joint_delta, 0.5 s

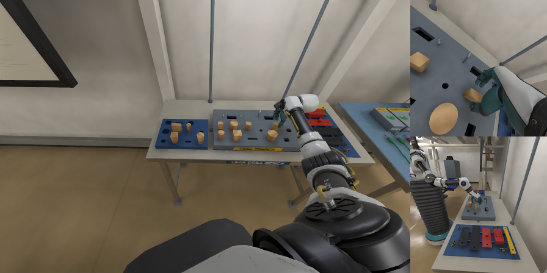R joints 25 48 61 41 -59 3, 482 -643 81, -2 2 -100, 91 -40 -3, 46, tips 15 17 124, 24 77 125, 7 77 126, -10 40 65, -21 39 57. Torso joints 448. Base. Head -23 49. Camera 64 -37 672, 61 -25 -75, -39 -92 0

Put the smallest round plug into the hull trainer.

R500375654317397638502t500499500i500501500m500501500r500500501l500500501 B500500500 E501500
